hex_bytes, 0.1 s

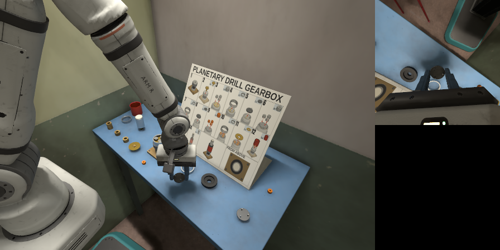R -44 530 395, 1 100 0, -100 1 6, 37. Base. Camera 593, -2 63 78, 100 3 0

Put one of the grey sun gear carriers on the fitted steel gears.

7138957947F97EC816B1B800800800
